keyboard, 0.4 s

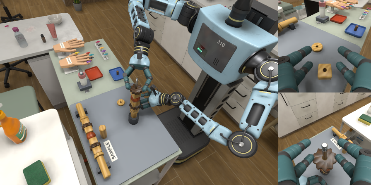R 26 531 457, -10 57 -81, -99 0 12, 52, tips 19 -35 131, 19 33 131, -19 31 131, -19 -31 131. L 49 733 558, -81 46 38, 43 0 90, 50, tips 19 33 131, 19 -33 131, -19 -33 131, -19 33 131. Base. Camera 825, 5 78 63, 100 -7 0

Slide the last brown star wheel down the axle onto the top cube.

R> a4 f6 w43 q2 z12 middle 0 8 0 ring 0 -7 0
